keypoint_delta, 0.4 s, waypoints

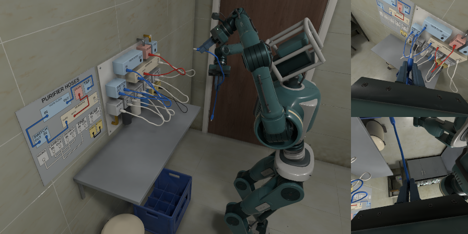R 224 629 1213, -14 68 -72, 98 -2 -21, 5. L 124 404 1158, -74 67 -2, -3 -1 100, 13. Base. Camera 1763, 1 56 83, 100 -1 0

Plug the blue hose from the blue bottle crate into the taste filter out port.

R500500500505500499496500501 L500500500501500487500500513 B500500500
